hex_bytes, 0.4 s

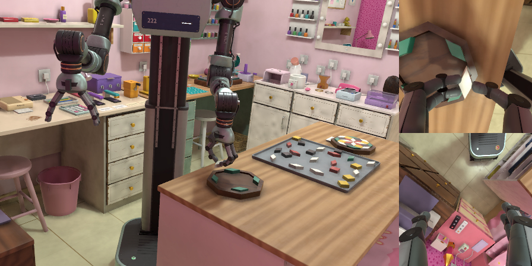R -366 388 1148, 0 100 0, 100 0 5, 126, tips 0 -75 146, 12 74 147, -12 74 147. L 121 566 1294, 0 100 0, -77 0 64, 16, tips 0 19 129, 12 -15 131, -12 -15 131. Base. Camera 629, 3 33 94, 100 -8 0

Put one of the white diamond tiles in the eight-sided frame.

8008008008008008000008008008008008008008008008007F47F3890800800800FCB800800800800800800800800800800800800
